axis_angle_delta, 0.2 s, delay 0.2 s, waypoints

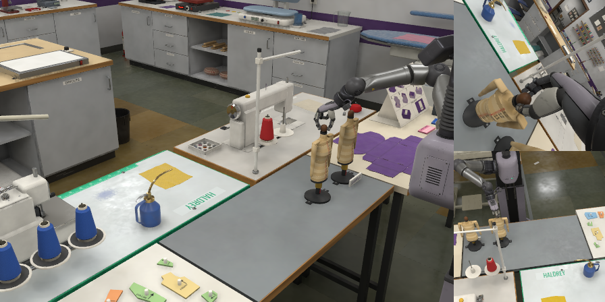R 535 -121 1077, 1 1 -100, 97 23 1, 21, tips 13 21 104, 21 54 106, 5 55 106, -8 33 55. Base. Camera -314 1421 1795, 59 -68 -43, -75 -66 0

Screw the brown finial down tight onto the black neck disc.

position: 0.0 0.0 0.0; rotation: 0.00 0.01 -1.00 40.5; gripper: 0.3; thumb: 0.2 2.3 -0.8; index: -0.2 -1.2 -0.5; middle: 0.0 -1.1 -0.5; ring: 0.0 0.0 -0.3
base: 0.0 0.0 -0.1
